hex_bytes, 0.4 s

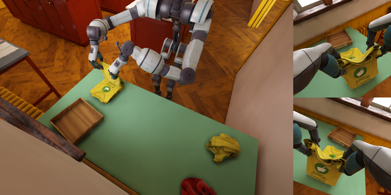R -340 777 842, 28 96 -2, -50 13 -85, 0, tips 20 43 154, 32 63 155, 6 63 154. L -218 779 759, -12 96 26, 60 -14 79, 4, tips 22 -43 154, 30 -69 155, 5 -66 154. Base. Camera 974, 2 82 58, 100 -2 0

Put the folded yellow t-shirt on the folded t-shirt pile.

7C59DC88991B809842FFF8008008008008008008008008007C161B87D6DC81B7C4FFF800800800800800800800800800800800800
